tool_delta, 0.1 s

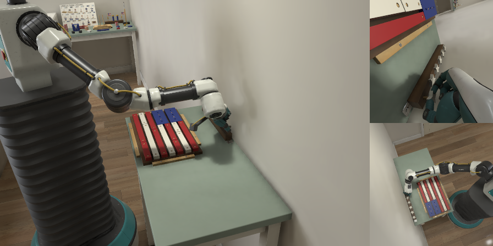R 145 617 1041, 56 81 17, -29 0 96, 5, tips 18 33 106, 18 61 107, 6 44 63, -10 41 57, -22 41 51. Base. Camera 663, -2 49 87, 100 4 0

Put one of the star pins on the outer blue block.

R491503485500500500495t501511494i502488493m500500499r500500499l500501499 B500500500
